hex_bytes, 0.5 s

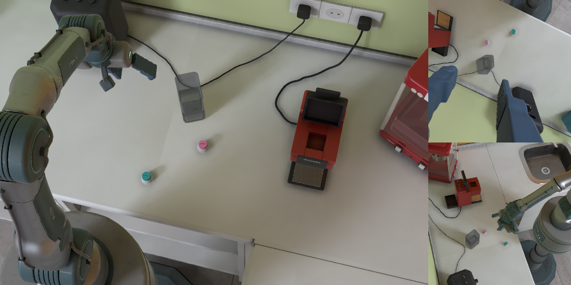R -273 1478 725, 14 98 14, -99 12 12, 68. Camera 1931, -4 94 35, 100 4 0

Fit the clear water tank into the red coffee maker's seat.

7366C5DC08075045E169D
